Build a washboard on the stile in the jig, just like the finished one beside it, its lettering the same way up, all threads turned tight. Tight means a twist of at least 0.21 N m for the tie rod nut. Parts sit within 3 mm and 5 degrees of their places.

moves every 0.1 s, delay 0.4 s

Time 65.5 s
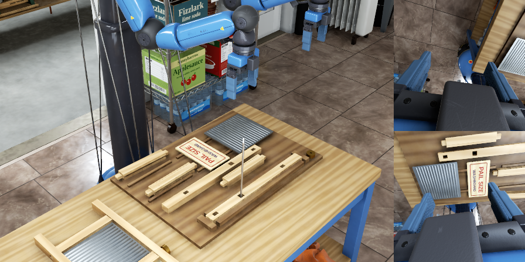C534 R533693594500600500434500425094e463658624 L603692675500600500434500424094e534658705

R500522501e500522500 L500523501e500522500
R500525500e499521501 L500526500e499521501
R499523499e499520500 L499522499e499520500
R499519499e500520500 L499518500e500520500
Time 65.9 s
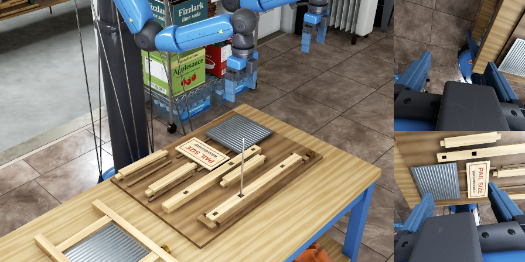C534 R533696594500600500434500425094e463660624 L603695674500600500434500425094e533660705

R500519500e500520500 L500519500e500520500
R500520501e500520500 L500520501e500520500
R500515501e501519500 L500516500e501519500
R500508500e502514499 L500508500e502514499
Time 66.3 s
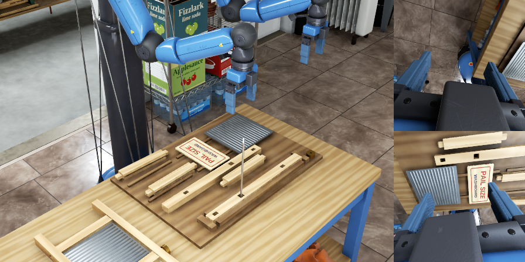C534 R533706593500600500434500425094e463669624 L603705674500600500434500425094e533669705

hold
hold
hold
hold
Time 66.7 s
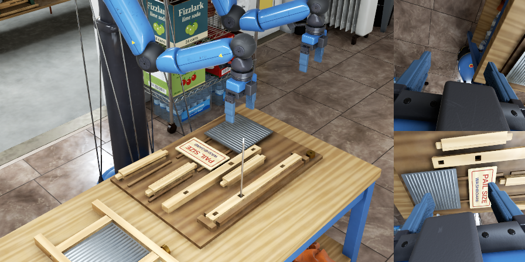C534 R533714594500600500434500425094e463678624 L603713674500600500434500424094e533678705

R500502499500497501500 L498500496498502500500
R500504498500494501500 L496499491497504499500
R500506495500490502500 L494497484494508499500
R500509493500485503460 L491495477491511498500
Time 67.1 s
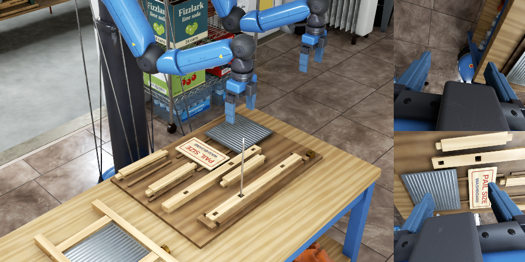C534 R533714594500600500434500425094e463679624 L603713674500600500434500425094e534679705

R501510492500483503460 L489494474490513498500
R500511492500482503460 L489494472489514498500
R500511492499481503500 L489494472489514498500
R501511492499482503460 L488494472489513498500
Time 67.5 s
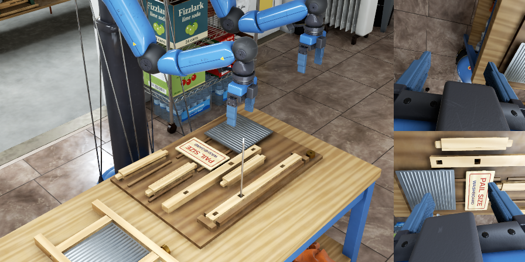C534 R533716592497600500444498417094e464679624 L601712669501600493428496431094e532680705

R501511492500482504470 L488494472488513498500
R501511491500482504500 L488494472488514498500
R501511491500482503500 L488493472489514498500
R501511491500482503500 L488493472489514498500
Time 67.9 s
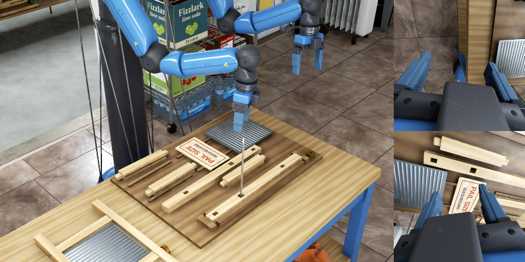C534 R533721588493600498470496405057e466678622 L596709656501597476415489449094e529681705

R501511492499482503500 L487493472489514498500
R501511492499482503500 L487493472489513498500
R501511492500482504500 L487493472488513498500
R501510491500482504500 L487493473488514498500
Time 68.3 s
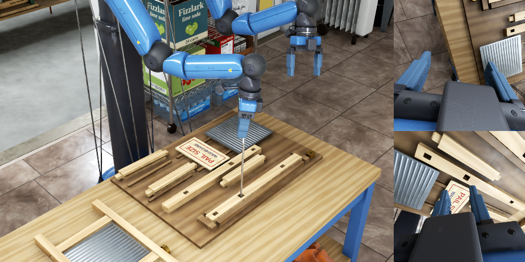C534 R534726584488599496498495400034e468676621 L590707644497592460406484471094e527682704

R501510491500481503500 L487493473489514498500
R501511491500481503500 L487493473489514497500
R501511491499482503500 L487493473489513498500
R501511492499482503500 L487492473489513498500
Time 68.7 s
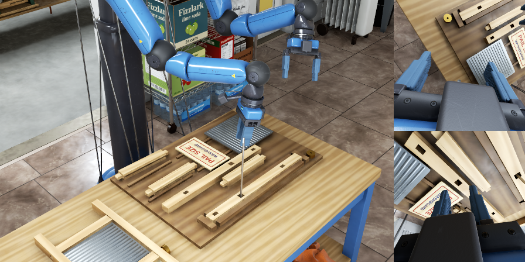C534 R534732581484598491526496404034e471674619 L584704631490584446401484494094e527682703

R501510492500483503500 L487492474488514498500
R501508493500485503500 L486493474489514498500
R501506495500489502500 L488493476490512498500
R501504497500494501500 L489494480491511498500
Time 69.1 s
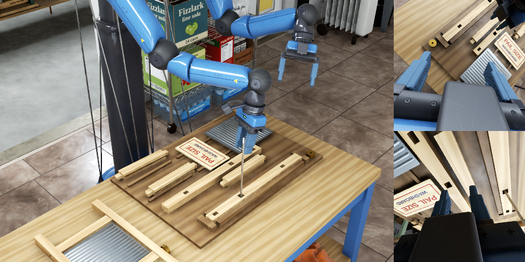C534 R535737576482597486553497415034e473673618 L579701619480574436402489518094e527681700

L492495485493508499500
R499500500499499500500 L495497491496504499500
L498498497498502500500
R500499501500500500500 L499499500
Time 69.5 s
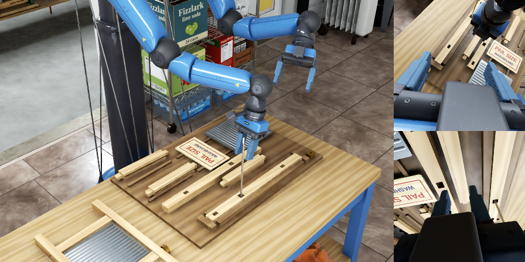C534 R535740574481597483569500428034e474671618 L573698608469564430408497538094e530679697

hold
R500500500
hold
hold
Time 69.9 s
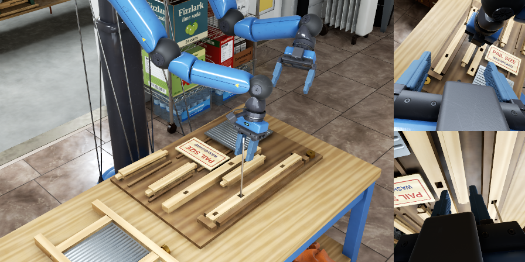C534 R535740573482596481570500429034e474672618 L571696604464560429410500544094e531678695

hold
hold
hold
R500503500
R500508500
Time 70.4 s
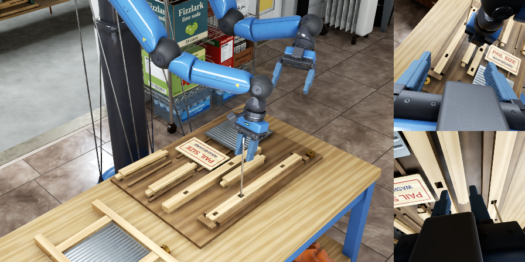C534 R535740573481597482570500429034e474671618 L571697604464560429410500544094e531678695

R500513500
R500518501
R500518501
R500515500
R500510500
